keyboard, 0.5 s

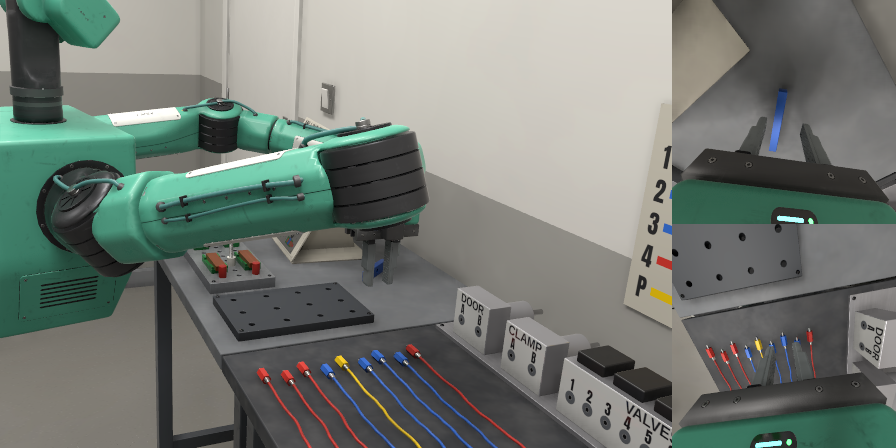R 93 415 1090, 0 100 0, 91 0 41, 26. L 125 512 1444, 0 100 0, 88 0 -47, 50. Base. Camera 549, 2 29 96, 100 -6 0

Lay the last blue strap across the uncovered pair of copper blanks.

L> a8 f10 w5 x14
